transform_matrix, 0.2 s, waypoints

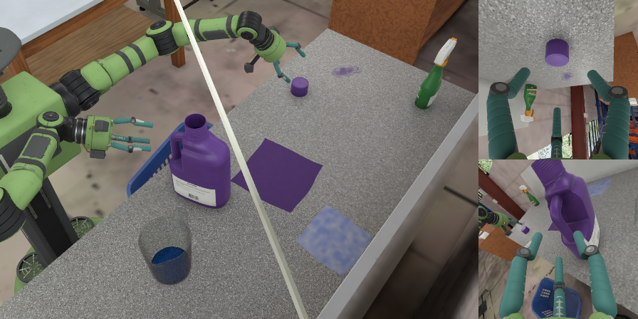R 354 204 189, 69 68 -26, 70 -71 0, 56. L 424 747 114, 34 51 -79, -94 15 -31, 94. Camera 1033 -273 1070, -40 50 -77, 78 63 1
right matrix: 0.183 0.703 0.687 0.354 0.182 -0.711 0.679 0.204 0.966 0.001 -0.258 0.189; gripper: 0.056
left matrix: 0.037 -0.939 0.343 0.424 -0.844 0.154 0.513 0.747 -0.535 -0.308 -0.787 0.114; gripper: 0.094

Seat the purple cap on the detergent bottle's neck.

right matrix: 0.182 0.703 0.687 0.360 0.182 -0.711 0.679 0.211 0.966 0.002 -0.258 0.187
left matrix: 0.037 -0.939 0.343 0.427 -0.844 0.154 0.513 0.750 -0.535 -0.309 -0.787 0.108
